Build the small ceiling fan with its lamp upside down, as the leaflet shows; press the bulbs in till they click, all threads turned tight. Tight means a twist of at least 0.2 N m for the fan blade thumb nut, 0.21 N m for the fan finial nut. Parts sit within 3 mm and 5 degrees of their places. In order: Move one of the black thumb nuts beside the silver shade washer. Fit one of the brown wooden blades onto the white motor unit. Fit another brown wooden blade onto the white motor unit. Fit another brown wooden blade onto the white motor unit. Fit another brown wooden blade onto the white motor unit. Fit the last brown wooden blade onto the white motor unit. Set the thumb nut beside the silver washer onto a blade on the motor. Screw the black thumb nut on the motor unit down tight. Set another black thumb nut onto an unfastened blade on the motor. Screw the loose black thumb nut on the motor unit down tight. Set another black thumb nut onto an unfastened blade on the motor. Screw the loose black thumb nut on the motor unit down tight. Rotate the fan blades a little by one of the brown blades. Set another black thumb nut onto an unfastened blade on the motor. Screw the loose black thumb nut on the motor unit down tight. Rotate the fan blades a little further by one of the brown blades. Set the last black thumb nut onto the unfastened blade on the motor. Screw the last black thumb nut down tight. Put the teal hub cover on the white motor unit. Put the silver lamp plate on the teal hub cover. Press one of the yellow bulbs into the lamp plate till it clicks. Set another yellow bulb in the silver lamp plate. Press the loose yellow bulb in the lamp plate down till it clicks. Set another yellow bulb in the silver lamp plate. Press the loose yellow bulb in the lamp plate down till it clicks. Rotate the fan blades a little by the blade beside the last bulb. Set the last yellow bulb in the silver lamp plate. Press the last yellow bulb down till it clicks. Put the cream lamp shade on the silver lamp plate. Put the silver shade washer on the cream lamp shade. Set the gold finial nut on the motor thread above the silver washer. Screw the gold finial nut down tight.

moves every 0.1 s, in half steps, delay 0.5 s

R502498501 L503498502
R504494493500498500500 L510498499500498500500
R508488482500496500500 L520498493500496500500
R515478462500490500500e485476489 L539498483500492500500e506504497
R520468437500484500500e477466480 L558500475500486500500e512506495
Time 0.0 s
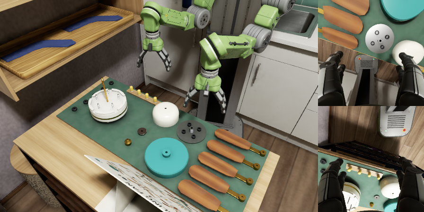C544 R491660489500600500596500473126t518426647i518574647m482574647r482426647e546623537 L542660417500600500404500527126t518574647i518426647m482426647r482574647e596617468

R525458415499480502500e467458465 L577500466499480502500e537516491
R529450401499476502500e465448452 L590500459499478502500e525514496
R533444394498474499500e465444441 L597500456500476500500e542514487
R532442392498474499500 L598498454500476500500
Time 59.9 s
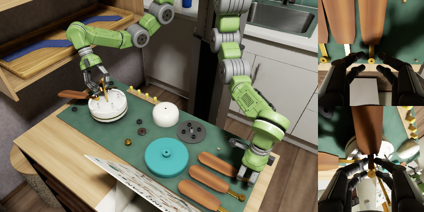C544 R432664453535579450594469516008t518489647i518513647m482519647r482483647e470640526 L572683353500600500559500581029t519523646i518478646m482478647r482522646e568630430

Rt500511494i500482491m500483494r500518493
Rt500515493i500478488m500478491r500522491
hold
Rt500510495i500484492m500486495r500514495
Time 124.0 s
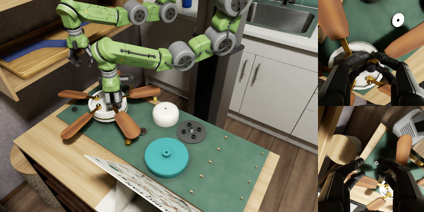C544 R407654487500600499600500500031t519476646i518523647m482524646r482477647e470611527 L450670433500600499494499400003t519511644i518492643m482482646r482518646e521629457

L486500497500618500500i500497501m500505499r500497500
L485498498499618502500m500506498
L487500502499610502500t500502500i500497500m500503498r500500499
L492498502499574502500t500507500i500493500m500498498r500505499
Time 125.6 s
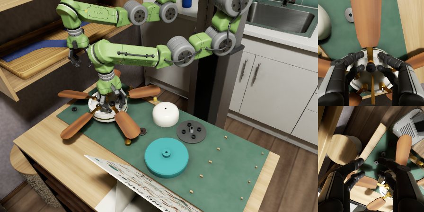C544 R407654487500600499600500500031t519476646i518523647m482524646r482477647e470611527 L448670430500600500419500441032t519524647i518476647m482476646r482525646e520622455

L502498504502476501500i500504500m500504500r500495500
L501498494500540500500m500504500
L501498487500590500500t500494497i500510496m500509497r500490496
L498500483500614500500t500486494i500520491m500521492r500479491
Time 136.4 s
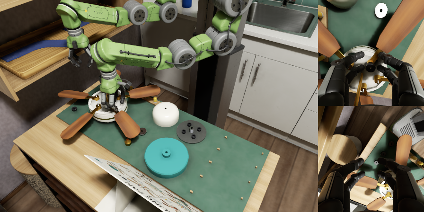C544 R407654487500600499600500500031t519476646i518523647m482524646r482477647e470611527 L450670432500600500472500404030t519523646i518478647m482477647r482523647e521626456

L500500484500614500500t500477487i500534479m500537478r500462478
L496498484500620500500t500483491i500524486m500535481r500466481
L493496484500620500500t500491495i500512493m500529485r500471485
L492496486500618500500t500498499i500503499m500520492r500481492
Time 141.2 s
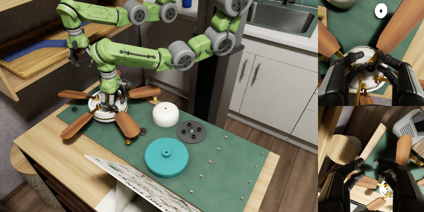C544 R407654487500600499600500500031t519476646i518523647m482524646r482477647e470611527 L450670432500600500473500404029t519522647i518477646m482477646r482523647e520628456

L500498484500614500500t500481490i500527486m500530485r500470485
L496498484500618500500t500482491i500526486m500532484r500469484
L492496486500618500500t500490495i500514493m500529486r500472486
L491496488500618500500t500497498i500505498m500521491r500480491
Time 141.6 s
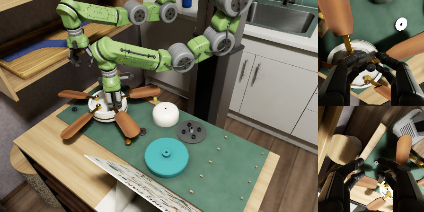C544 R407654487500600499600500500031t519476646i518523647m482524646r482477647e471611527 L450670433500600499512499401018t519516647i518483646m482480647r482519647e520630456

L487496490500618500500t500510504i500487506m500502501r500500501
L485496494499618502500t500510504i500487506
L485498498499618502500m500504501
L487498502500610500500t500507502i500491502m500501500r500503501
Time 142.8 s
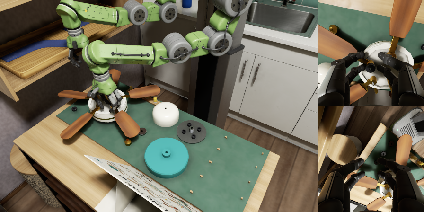C544 R407654487500600499600500500031t519476646i518523647m482524646r482477647e471611527 L443670429500600500412500547031t519524646i518477646m482477647r482524647e516618454

L517498498500408500500
L521500500500386500500
L520498502500384500500
L519500506500382500500
L516498509500382500500
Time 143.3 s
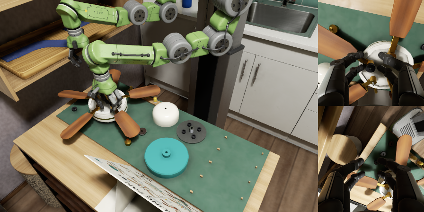C544 R407654487500600499600500500031t519476646i518523647m482524646r482477647e471611528 L443670429500600500410500544032t519524646i518476646m482475647r482524646e516618454

L514500512501384498500
L512500516501384498500t500498500i500502500m500503500r500498500
L509500517500384500500t500496500i500504500m500505500r500496500
L506498517500390500500t500496500i500504500m500505500e500512504
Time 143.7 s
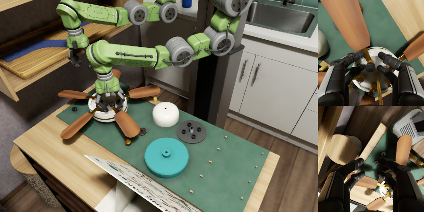C544 R407654487500600499600500500031t519476646i518523647m482524646r482477647e471611527 L447670429500600500405499470032t519524646i518476646m482475647r482524646e519623454

L502498513502426501500t500496500i500504500m500505500r500496500e499502502
L502498504500476500500t500496500i500504500m500505500r500496500e498498499
L502500492500540500500i500504500r500496500
L502498485500590500500t500494498i500509497m500511496r500491497
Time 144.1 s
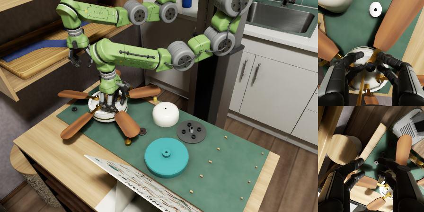C544 R407654487500600499600500500031t519476646i518523647m482524646r482477647e470611527 L450670431500600500462500408031t519523646i518476646m482476647r482524646e520628455

L500500484500612500500t500485493i500522490m500525488r500477490
L496498484500618500500t500477487i500532481m500537478r500465480
L492496486500618500500t500484492i500523487m500534482r500468483
L489496487499618502500t500509505i500488506m500501501r500499501
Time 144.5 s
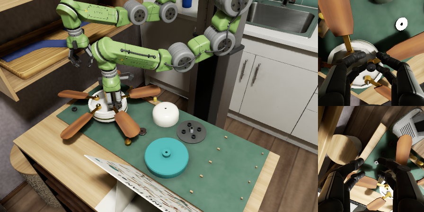C544 R407654487500600499600500500031t519476646i518523647m482524646r482477647e471611527 L450670434500600500514500401021t519518646i518481646m482481647r482520646e520630456

L487496490499618502500t500510505i500487507
L485496494500618500500t500509504r500499502
L484498500500616500500m500504499
L485500503500610500500t500504500i500495500m500502499r500499500
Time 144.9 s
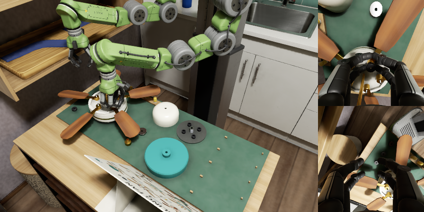C544 R407654487500600499600500500031t519476646i518523647m482524646r482477647e471611528 L449670431500600500452500412000t519507642i518495641m482483646r482517646e520626455

Re497502498 L492500502499574502500t500508500i500491500m500496499r500506499e493480500
L499498502499524502500i500493500r500507499
L509498501499460502500m500496498r500507499
L517500498500410500500m500498500r500503500
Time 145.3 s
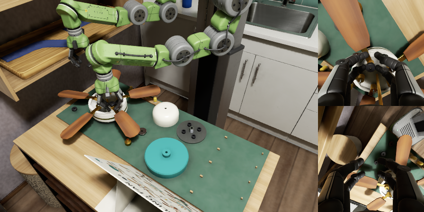C544 R407654488500600499600500500031t519476646i518523647m482524646r482477647e471611528 L446669429501600500400501492014t519515646i518485646m482481648r482518647e517620454

L522500499502386501500m500499500r500500499
L520498502502382501500r500499500
L519498506500382500500
L517500510500382500500
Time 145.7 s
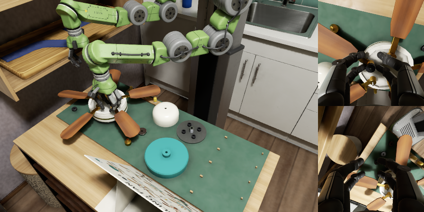C544 R407654487500600499600500500031t519476646i518523647m482524646r482477647e470611527 L443670429500600500410500544029t519523647i518478647m482478647r482522647e516616454

L515500513500382500500
L512500516500384500500t500497500i500503500m500503500r500497500
L509498517500384500500t500495500i500505500m500505500r500495500
L504498516501390498500t500495500i500505500r500495500
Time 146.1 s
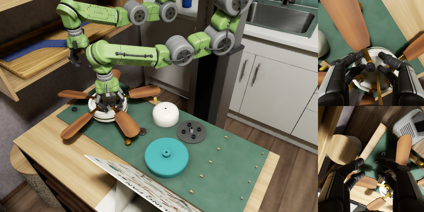C544 R407654487500600499600500500031t519476646i518523647m482524646r482477647e470611527 L447670429500600500405500470032t519524647i518476647m482476646r482524646e519621454

L503498511501426498500t500495500i500505500m500505500r500495500
L502498504500476500500t500499500i500502500m500501500r500498500
L501500494500540500500t500492497i500512496m500512496r500488496
L501500487500590500500t500483492i500525488m500526488r500474488
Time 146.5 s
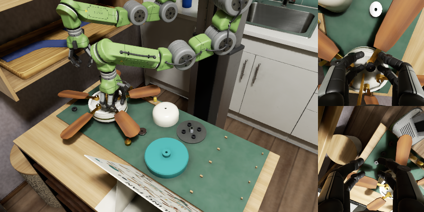C544 R407654487500600499600500500031t519476646i518523647m482524646r482477647e470611527 L450670431499600500462499408031t519524647i518477647m482476646r482524647e521627456

L498498483500612500500t500475487i500535479m500538479r500463479
L496498484500618500500t500484491i500524485m500535481r500466481
L492496486500618500500t500509504i500487506m500502501r500499501
L489496487500618500500t500510504i500486506
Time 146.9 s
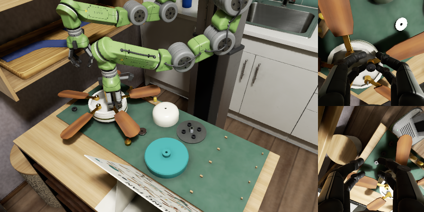C544 R407654487500600499600500500031t519476646i518523647m482524646r482477647e470611527 L450670434500600500514500401019t519518647i518482647m482480647r482520647e520630456

L487498490499618502500t500509504m500503501
L487498495499618502500r500498500
L486498501500616500500m500506499
L485498503500610500500t500504500i500495500m500503498r500501499
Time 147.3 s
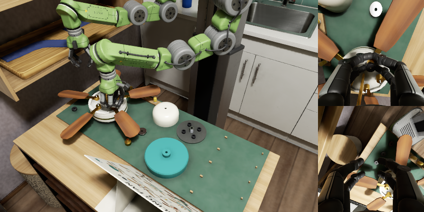C544 R407654487500600499600500500031t519476646i518523647m482524646r482477647e470611527 L449670431500600500443500418000t519507642i518497640m482482646r482516646e520626455

L491498504499574502500t500507500i500492500m500497498r500506499
L498498503499532502500m500496498r500507499
L502498501500510500500
Lr500502500
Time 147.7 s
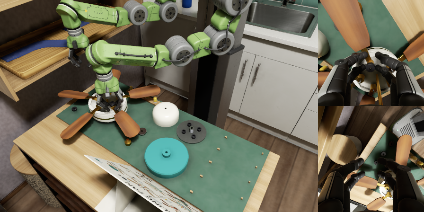C544 R407654487500600499600500500031t519476646i518523647m482524646r482477647e470611527 L446670428500600500400500492016t519517646i518484646m482480648r482518647e518620454

Lm500498500
hold
L503498499500492500500
L508498498500460500500e503502499
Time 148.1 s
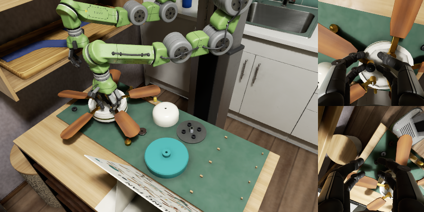C544 R407654487500600499600500500031t519476646i518523647m482524646r482477647e470611527 L443670429500600499411500546029t519523647i518478646m482478646r482522646e516617454

L513498498499426502500
L517500498499410502500
L518500501502408501500
L517498503502408501500
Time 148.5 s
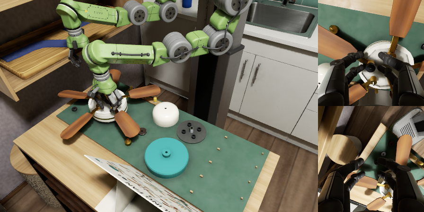C544 R407654487500600499600500500031t519476646i518523647m482524646r482477647e470611527 L443670429500600500411501546032t519524647i518476646m482476646r482525646e516617454

L516500504500406500500t500497500i500502500m500502500r500498500
L514500508500406500500t500495500i500504500m500504500r500495500
L513498510500414500500
L510498506501442498500t500495500i500504500m500504500r500495500
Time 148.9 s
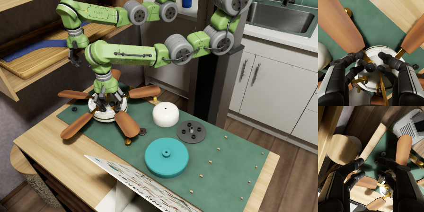C544 R407654487500600499600500500031t519476646i518523647m482524646r482477647e470611527 L446670429500600499400500494032t519524647i518476646m482476646r482525646e518620454

L505498503501478498500i500504500m500504500r500495500
L498498496500530500500i500504500r500499500
L492500493500572500500t500497499i500504499m500505499r500495498
L491500492500590500500t500488495i500516493m500518493r500482492
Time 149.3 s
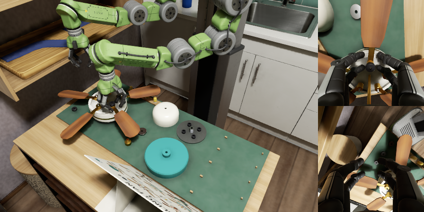C544 R407654487500600499600500500031t519476646i518523647m482524646r482477647e470611527 L449670430500600500427499432026t519520646i518478646m482478646r482522646e520624455

L491498492500594500500t500480490i500528486m500531485r500470485
L489498496500594500500t500480489i500529483m500534481r500466481
L488496498499594502500t500489494i500516491m500530484r500470484
L488496500499594502500t500511505i500487506m500502501r500500502
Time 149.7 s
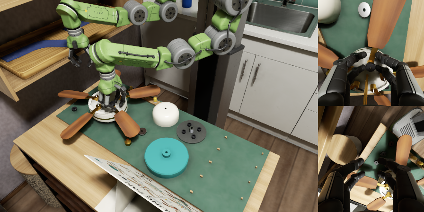C544 R407654487500600499600500500031t519476646i518523647m482524646r482477647e470611527 L449670430500600500433500426018t519517646i518482646m482480647r482519647e520625455

L490496501499588502500t500515504i500483506m500499501r500504502
L495496501500560500500t500518504i500480506m500494501r500509502
L499500502500528500500t500511501i500487502m500495500r500508500
hold
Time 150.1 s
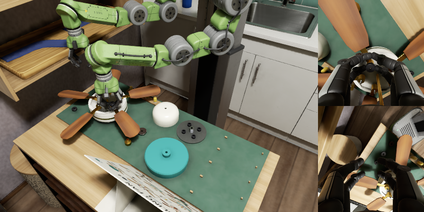C544 R407654487500600499600500500031t519476646i518523647m482524646r482477647e470611527 L446670429501600500400501494000t519506642i518496640m482482646r482516645e518621454

Lt500501500m500498500r500501499
Lm500500499
Lt500499500i500501500
L502496501i500501500r500499500
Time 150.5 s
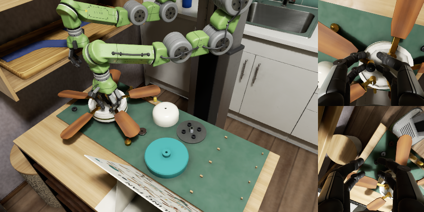C544 R407654487500600499600500500031t519476646i518523647m482524646r482477647e470611527 L444669429500600500410501543022t519520646i518482646m482479647r482521647e516617454

L502490501500496500500
L503480499500490500500
L503464499500474500500
L504448500500456500500
L504434500500434500500
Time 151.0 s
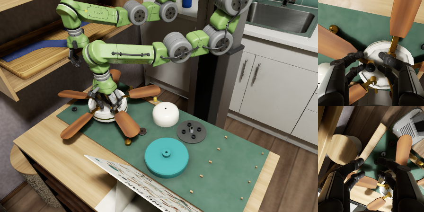C544 R407654487500600499600500500031t519476646i518523647m482524646r482477647e471611527 L443670429500600500411500546032t519524646i518476647m482476646r482525647e516617454

L504426500500416500500
L504424500500406500500
L504426500500404500500
L504436500500402500500
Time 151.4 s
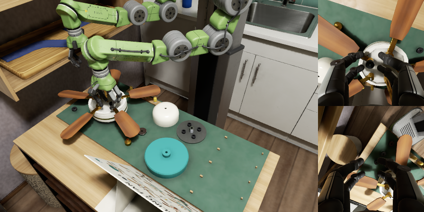C544 R407654487500600499600500500031t519476646i518523647m482524646r482477647e470611527 L443664429500600500406500533032t519524646i518476647m482476646r482524647e516615454

L504446500500400500500
L506464501502402501500
L507478500502402501500
L505490499500402500500
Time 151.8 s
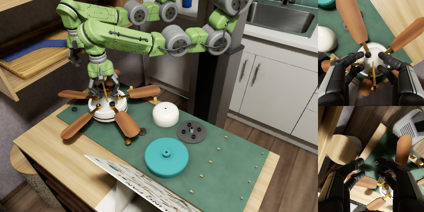C544 R407654487500600499600500500031t519476646i518523647m482524646r482477647e470611527 L444649429500600499404500471032t519524646i518476647m482476646r482524647e514610453

L504498500500402500500
L504506500500400500500
L505514499500400500500
L505528499500400500500
